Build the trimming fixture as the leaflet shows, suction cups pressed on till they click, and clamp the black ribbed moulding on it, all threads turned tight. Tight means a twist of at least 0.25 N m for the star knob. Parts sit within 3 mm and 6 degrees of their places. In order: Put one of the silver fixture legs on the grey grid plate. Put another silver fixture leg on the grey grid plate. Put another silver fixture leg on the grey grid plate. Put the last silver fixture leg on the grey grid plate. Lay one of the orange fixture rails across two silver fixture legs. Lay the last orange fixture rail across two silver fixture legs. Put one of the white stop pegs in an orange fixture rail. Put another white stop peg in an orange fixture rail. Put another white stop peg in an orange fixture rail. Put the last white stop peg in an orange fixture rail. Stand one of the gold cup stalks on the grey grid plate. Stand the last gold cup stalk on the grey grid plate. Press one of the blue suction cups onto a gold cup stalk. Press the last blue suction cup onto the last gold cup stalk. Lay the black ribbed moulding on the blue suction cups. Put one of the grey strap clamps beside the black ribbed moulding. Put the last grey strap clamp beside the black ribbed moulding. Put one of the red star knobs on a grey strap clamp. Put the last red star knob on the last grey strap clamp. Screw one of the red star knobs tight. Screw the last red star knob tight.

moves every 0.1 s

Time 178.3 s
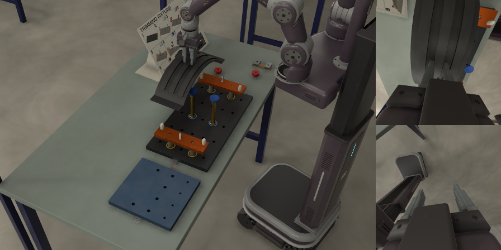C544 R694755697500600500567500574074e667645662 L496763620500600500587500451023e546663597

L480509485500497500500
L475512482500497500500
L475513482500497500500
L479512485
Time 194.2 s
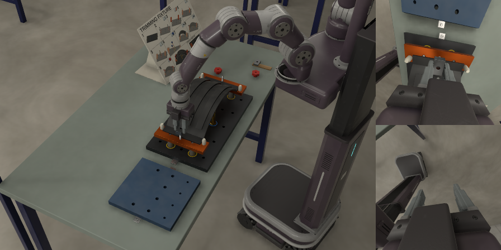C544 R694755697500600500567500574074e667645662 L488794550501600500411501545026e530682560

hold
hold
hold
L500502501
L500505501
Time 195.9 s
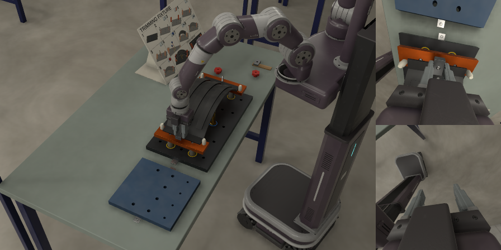C544 R694755697500600500567500574074e667645662 L487801551501600500411501545026e528688560

L500510501
L501506501
L501501501500500500514
hold
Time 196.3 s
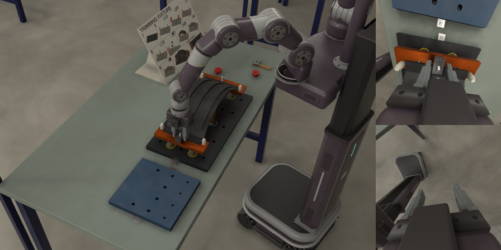C544 R694755697500600500567500574074e667645662 L487804551501600500411501545040e527690560

L501499500
hold
L500497500
L500487500
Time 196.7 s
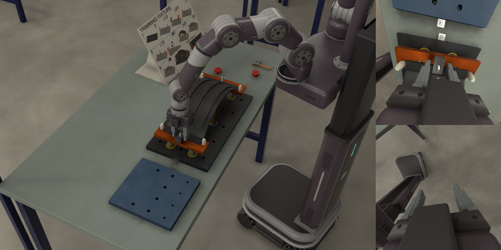C544 R694755697500600500567500574074e667645662 L487803551501600500411501545040e527690560

L500475500
L501462500
L503456503500501500500
L510458515500508500500
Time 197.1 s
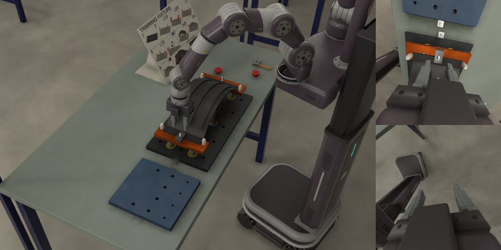C544 R694755697500600500567500574074e667645662 L488788552500600500412500547040e531680561

L518466530500517500500
L525479542500524499500
L530491548500527499500
L531498550500529499500
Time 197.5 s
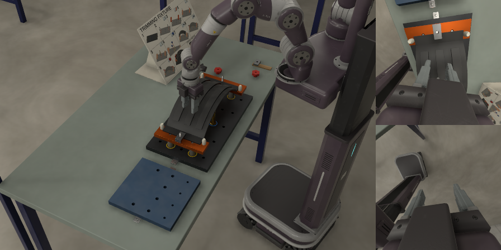C544 R694755697500600500567500574074e667645662 L498780569500600499432500574040e539668571

L531500550501529499500
L530500550501529499500
L530500550501529499500
L531500550501529499500
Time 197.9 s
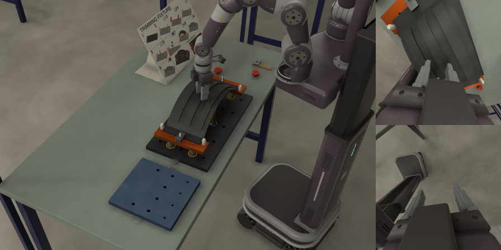C544 R694755697500600500567500574074e667645662 L511780589500600499468501595040e546664582

L531500550501529499500
L531500550501529499500
L531500549501529499500
L531500549502529499500
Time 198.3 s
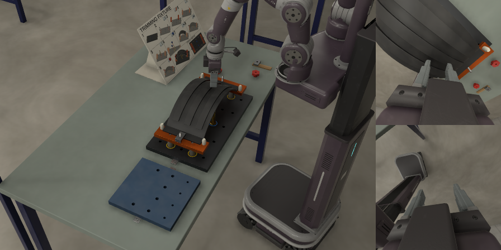C544 R694755697500600500567500574074e667645662 L522780607500600499503501600040e552662594

L531500550502529499500
L531500550501529499500
L531500550501529499500
L530500549501529499500
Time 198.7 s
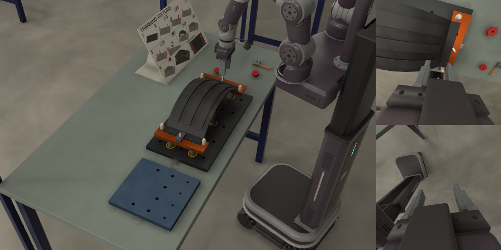C544 R694755697500600500567500574074e667645662 L536780630500600499548501588040e559662606

L530500550501529499500
L530500550501529499500
L531500549501529499500
L530500549502529499500
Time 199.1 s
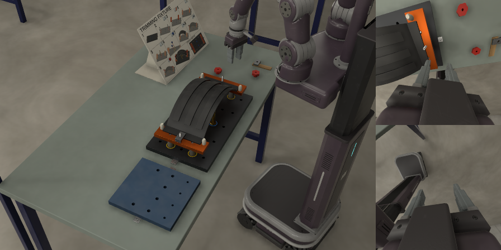C544 R694755697500600500567500574074e667645662 L548780650499600499579501561040e566664617

L530500550502529499500
L530500550501529499500
L530499550501529499500
L530500549501529499500
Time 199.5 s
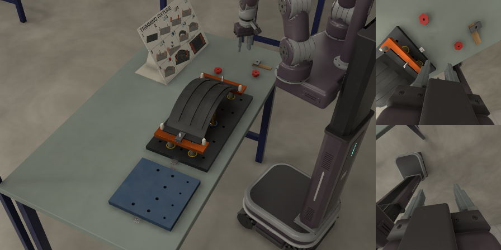C544 R694755697500600500567500574074e667645662 L560780671500600499597500524040e573669628

L531500549501529499500
L530500549501529499500
L530500549501529500503
L530503549501529500500
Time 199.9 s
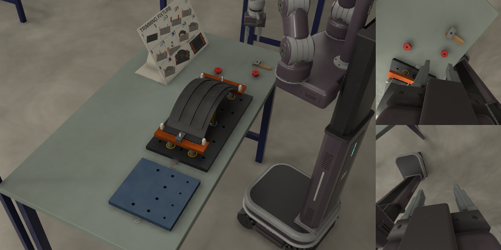C544 R694755697500600500567500574074e667644662 L571781689500600499599500489043e580676638

L529508546501528499500
L523524537501522499500
L516540526502516500500
L508552513502509500500
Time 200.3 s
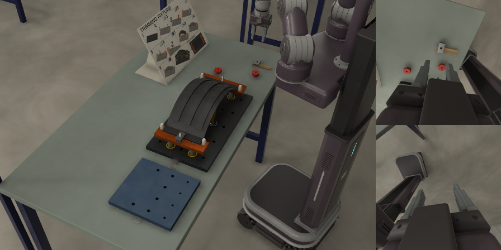C544 R694755697500600500567500574074e667644662 L582792705500600499590500456043e585691649

L503555504
L500553500
L500548499
L500538499
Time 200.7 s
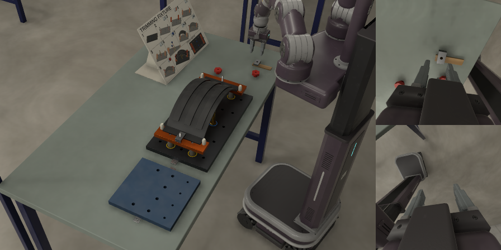C544 R694755697500600500567500574074e667644662 L582813705500600500589500455043e585708653

L501527499
L500514499
hold
hold
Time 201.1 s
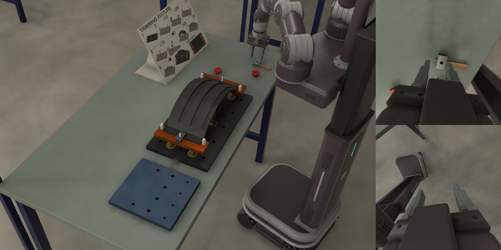C544 R694755697500600500567500574074e667644662 L582819706500600500589500455043e585714654

hold
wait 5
L500499498
L499499498
hold
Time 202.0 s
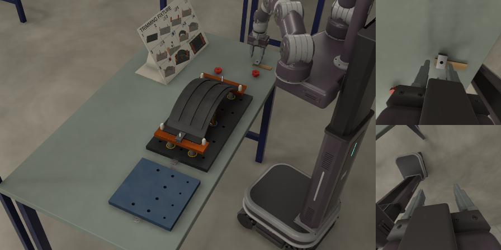C544 R694755697500600500567500574074e667644662 L582818705500600501589500455043e585714654

hold
hold
L505507497
L508514495500501500500
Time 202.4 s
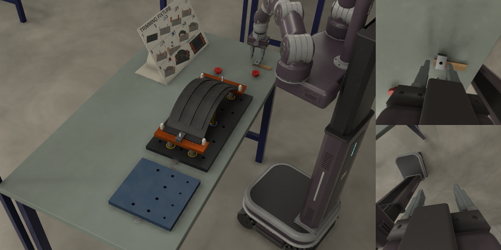C544 R694755697500600500567500574074e667644662 L583821705500600500589500455043e585715654

L506517495
L502515497
L500510499
hold
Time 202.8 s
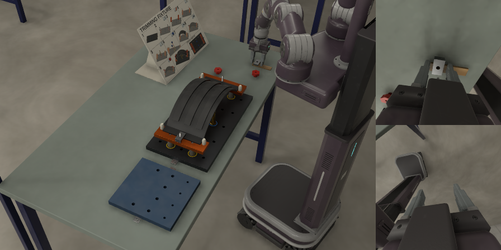C544 R694755697500600500567500574074e667644662 L584826704500600500589500454043e586720654

hold
hold
L500499498500500500472
hold
L500499499
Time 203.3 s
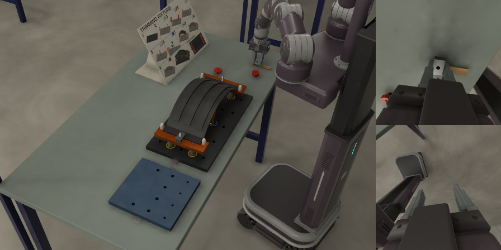C544 R694755697500600500567500574074e667644662 L584826704500600500589500454026e586720654

hold
hold
hold
L500488499
L499477497
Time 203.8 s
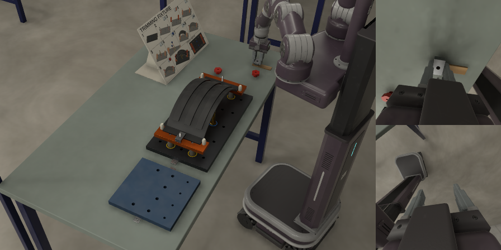C544 R694755697500600500567500574074e667644662 L584825704500600500589500454026e586719654

L491469489
L483469478
L475473468
L471478462
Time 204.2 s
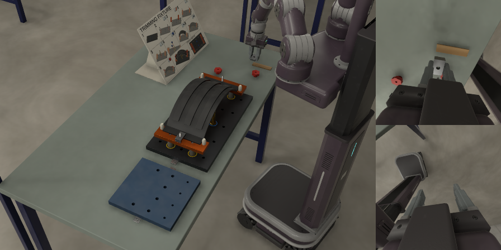C544 R694755697500600500567500574074e667644662 L578813697500600501589501454026e582703650

L469482459
L469483459
L468483459
L468483460
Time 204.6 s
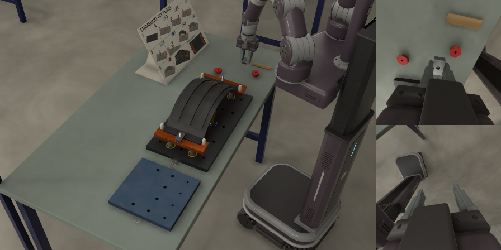C544 R694755697500600500567500574074e667645662 L563805679500600501589500454026e574691643

L468483459
L469482459
L469482459
L468483460
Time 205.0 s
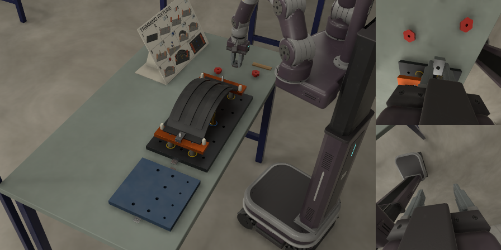C544 R694755697500600500567500574074e667645662 L550798662500600501589500454026e565681633

L468483460
L469483460
L472485463
L475488468
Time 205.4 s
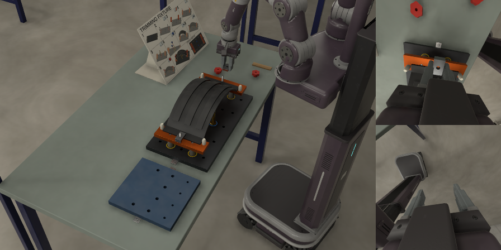C544 R694755697500600500567500574074e667645662 L538792647500600501589500454026e558674622

L482496477
L489504486
L495505493
hold
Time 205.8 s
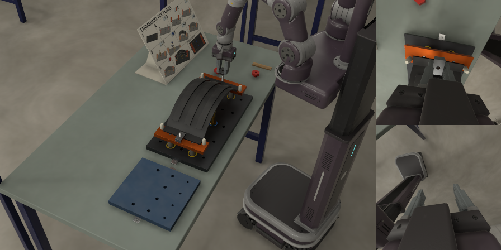C544 R694755697500600500567500574074e667645662 L534793642500600501589500454026e555674618

L500499499499499500500
L500499499
L500499499500500500500
hold
hold
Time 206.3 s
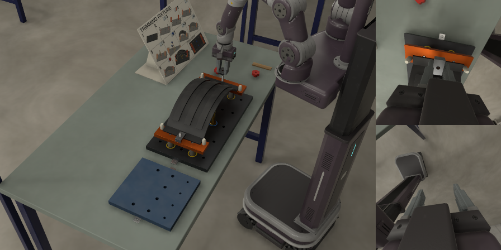C544 R694755697500600500567500574074e667645662 L534793642500600500589500455026e555674618

L500503498
L501506497500501500500
L501507496
L501506496
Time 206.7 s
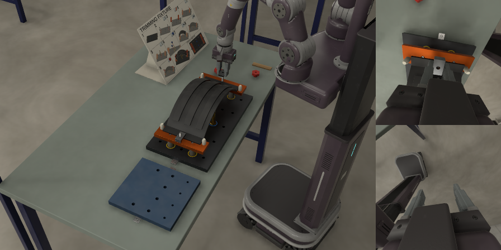C544 R694755697500600500567500574074e667645662 L534796642500600500589500454026e554675619

L501506497
L501505499
L500504499
L500504499501501500500
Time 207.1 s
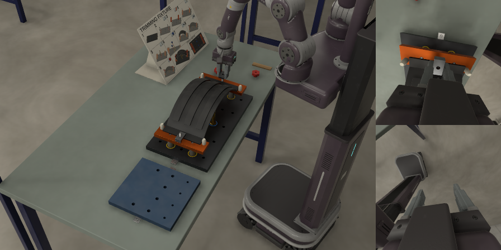C544 R694755697500600500567500574074e667645662 L534798641500600500589500454026e553677620

hold
hold
hold
L500504500
L500509500
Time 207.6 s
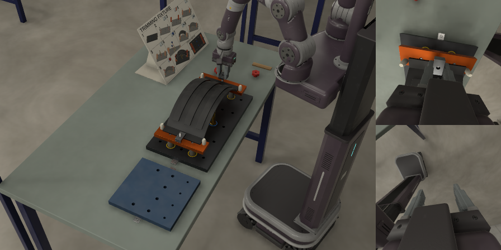C544 R694755697500600500567500574074e667645662 L534799641500600500588500453026e553678620

L500512499
L500511498
L500506499
L501502499500500501514
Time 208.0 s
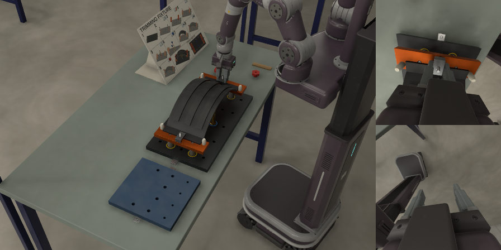C544 R694755697500600500567500574074e667645662 L534804641500600500588500453026e551682621

L501499499
hold
hold
hold
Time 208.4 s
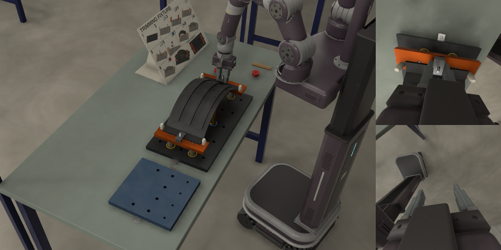C544 R694755697500600500567500574074e667645662 L534804641499600500588501453039e552682621

hold
L500498499
L500488499
L500477500500498500500
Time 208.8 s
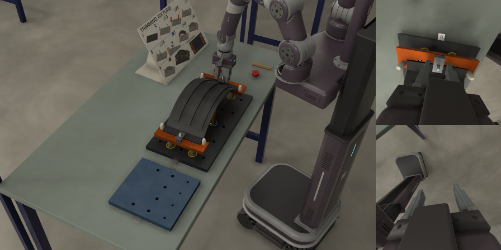C544 R694755697500600500567500574074e667645662 L534802641499600500588501453040e552680621

L500473504500493500500
L499477510500486499503
L498491518500475499500
L498506525500466500500
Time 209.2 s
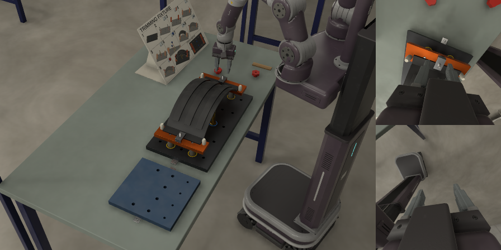C544 R694755697500600500567500574074e667645662 L534794647500600500598500479043e555675620

L498514529500462500500
L498515529501461500505
L498514529501460500500
L499514528501460500500
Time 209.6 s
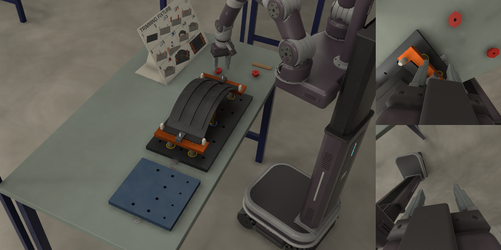C544 R694755697500600500567500574074e667645662 L533800659500600499594500535048e554683628

L498514528501461500500
L498515528501461500504
L498515528501461500500
L498515528501461500500
